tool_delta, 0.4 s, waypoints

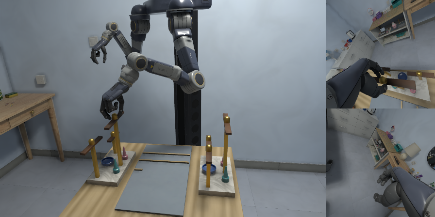R -419 211 1530, 0 100 1, -84 0 -54, 30, tips 15 24 125, 24 70 126, 7 69 125, -10 40 66, -21 39 59. L -219 342 891, 0 100 0, 91 0 40, 28, tips 15 -25 124, 24 -68 125, 6 -68 126, -10 -40 65, -21 -39 59. Base. Camera 605, -2 34 94, 100 5 0

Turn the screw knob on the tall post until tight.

R500500500500500500499i500500500m500500500r500500500l499500500 L500500500500499399499t500500500i500500501m500501500r500500500l500500500 B500500500
